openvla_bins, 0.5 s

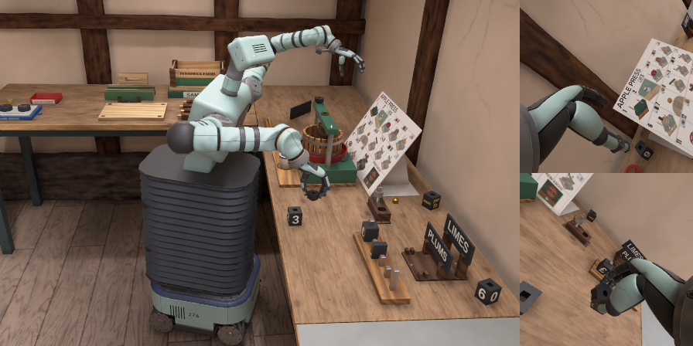R 162 60 1490, -4 89 45, 100 5 -1, 28, tips 13 18 104, 18 58 105, 3 60 106. L 386 -422 2063, 28 91 30, -85 8 52, 71, tips 13 3 105, 18 -81 105, 3 -81 105. Base. Camera 1689, 3 -88 -47

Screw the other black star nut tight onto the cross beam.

152 54 187 131 66 95 42 128 128 128 128 128 128 128 128 128 128 128 128 128 128 128 227 128 128 128 128 128 128 128 128 128 128 128 128
